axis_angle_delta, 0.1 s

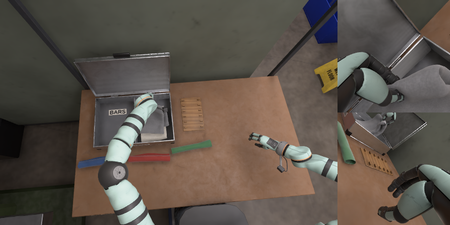R 455 -240 962, 24 24 -94, 67 66 34, 28, tips 13 19 104, 18 60 105, 3 59 105. L 670 246 994, -11 0 -99, -99 -2 11, 2, tips 6 -27 105, 18 -39 105, 2 -44 106. Base. Camera 296 191 1891, 34 -3 -94, -8 -100 0

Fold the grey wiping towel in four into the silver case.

right position: 0.0 0.0 0.0; rotation: -0.97 0.13 -0.20 0.1; gripper: 2.8; thumb: 0.0 -0.1 0.0; index: 0.0 0.0 0.0; middle: 0.0 0.0 0.0
left position: -1.2 0.0 1.9; rotation: -0.22 -0.43 -0.88 0.5; gripper: 0.0; thumb: 1.0 -3.8 -1.8; index: -0.3 2.0 -1.2; middle: 0.2 1.4 -0.8
base: 0.0 0.0 0.0
